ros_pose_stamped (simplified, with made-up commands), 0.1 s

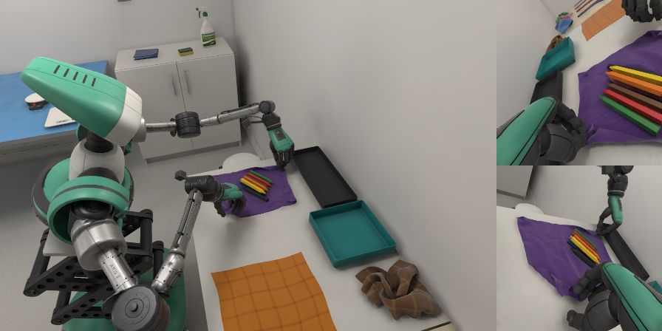R 462 -127 50, 0 0 -100, 76 64 0, 26, tips 15 26 124, 21 68 125, 4 67 125, -13 68 122, -28 70 109. L 701 70 33, 0 -1 -100, -26 97 -1, 0, tips 15 -45 122, 20 -56 126, 4 -53 124, -13 -49 122, -27 -52 109. Base. Camera 399 -846 802, 15 77 -63, 97 -24 -5
right_pose: {position: {x: 0.4622, y: -0.1272, z: 0.0499}, orientation: {x: -0.422, y: -0.907, z: 0.001, w: 0.001}}
right_gripper: {position: 0.0259}
right_thumb: {thumb_x: 0.0151, thumb_y: 0.0264, thumb_z: 0.1243}
right_index: {index_x: 0.0211, index_y: 0.0675, index_z: 0.1252}
right_middle: {middle_x: 0.0041, middle_y: 0.0670, middle_z: 0.1250}
right_ring: {ring_x: -0.0126, ring_y: 0.0680, ring_z: 0.1217}
right_little: {little_x: -0.0279, little_y: 0.0698, little_z: 0.1095}
left_pose: {position: {x: 0.7014, y: 0.0703, z: 0.0329}, orientation: {x: 0.130, y: -0.992, z: 0.003, w: 0.002}}
left_gripper: {position: 0.0000}
left_thumb: {thumb_x: 0.0148, thumb_y: -0.0448, thumb_z: 0.1218}
left_index: {index_x: 0.0197, index_y: -0.0563, index_z: 0.1256}
left_middle: {middle_x: 0.0042, middle_y: -0.0530, middle_z: 0.1244}
left_ring: {ring_x: -0.0128, ring_y: -0.0492, ring_z: 0.1215}
left_little: {little_x: -0.0272, little_y: -0.0518, little_z: 0.1095}
base: {forward: 0.0000, left: 0.0000, turn_left: 0.000}

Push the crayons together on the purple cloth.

right_pose: {position: {x: 0.4621, y: -0.1271, z: 0.0499}, orientation: {x: -0.421, y: -0.907, z: 0.001, w: 0.001}}
right_gripper: {position: 0.0258}
right_thumb: {thumb_x: 0.0152, thumb_y: 0.0271, thumb_z: 0.1243}
right_index: {index_x: 0.0211, index_y: 0.0676, index_z: 0.1252}
right_middle: {middle_x: 0.0041, middle_y: 0.0671, middle_z: 0.1250}
right_ring: {ring_x: -0.0126, ring_y: 0.0681, ring_z: 0.1217}
right_little: {little_x: -0.0279, little_y: 0.0700, little_z: 0.1095}
left_pose: {position: {x: 0.7048, y: 0.0702, z: 0.0244}, orientation: {x: 0.130, y: -0.991, z: 0.003, w: -0.001}}
left_thumb: {thumb_x: 0.0186, thumb_y: -0.0643, thumb_z: 0.1123}
left_index: {index_x: 0.0195, index_y: -0.0404, index_z: 0.1193}
left_middle: {middle_x: 0.0043, middle_y: -0.0476, middle_z: 0.1214}
left_little: {little_x: -0.0270, little_y: -0.0517, little_z: 0.1095}
